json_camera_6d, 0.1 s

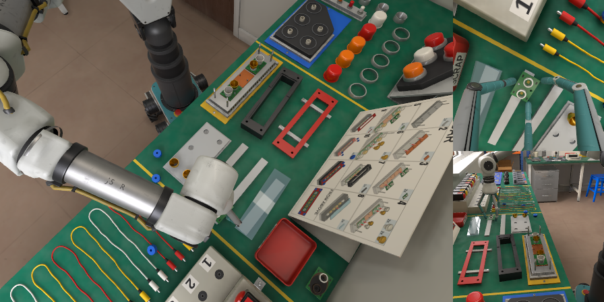R -23 157 679, 1 36 93, -74 -63 25, 64, tips 0 -38 200, 34 19 200, -34 19 200. Base. Camera 1483, -1 -36 -93
{"arm": {"position": [-0.023, 0.157, 0.679], "rotation": [-0.675, 0.691, -0.257, -0.737, -0.627, 0.250], "gripper": 0.064, "thumb": [0.000, -0.038, 0.200], "index": [0.034, 0.019, 0.200], "middle": [-0.034, 0.019, 0.200]}, "base": [0.000, 0.000, 0.000]}

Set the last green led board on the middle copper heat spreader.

{"arm": {"position": [-0.023, 0.158, 0.680], "rotation": [-0.675, 0.691, -0.257, -0.737, -0.627, 0.251], "gripper": 0.055, "thumb": [0.000, -0.033, 0.200], "index": [0.029, 0.017, 0.200], "middle": [-0.029, 0.017, 0.199]}, "base": [0.000, 0.000, 0.000]}
